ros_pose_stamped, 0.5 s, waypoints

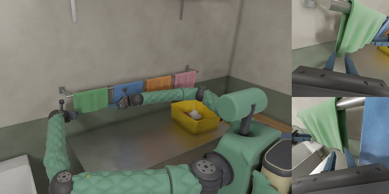R 950 166 273, 77 54 -34, 57 -82 0, 29. L 993 416 270, 61 -71 -34, -76 -65 0, 29. Base. Camera -270 881 948, 70 -59 -40, -64 -77 3
right_pose: {position: {x: 0.9505, y: 0.1661, z: 0.2730}, orientation: {x: -0.780, y: -0.247, z: -0.548, w: 0.172}}
right_gripper: {position: 0.0288}
left_pose: {position: {x: 0.9930, y: 0.4159, z: 0.2704}, orientation: {x: 0.745, y: -0.341, z: 0.521, w: 0.240}}
left_gripper: {position: 0.0287}
base: {forward: 0.0000, left: 0.0000, turn_left: 0.000}

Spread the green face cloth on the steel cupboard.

right_pose: {position: {x: 0.9744, y: 0.1834, z: 0.2618}, orientation: {x: -0.780, y: -0.248, z: -0.548, w: 0.172}}
left_pose: {position: {x: 1.0100, y: 0.3909, z: 0.2590}, orientation: {x: 0.743, y: -0.342, z: 0.524, w: 0.239}}
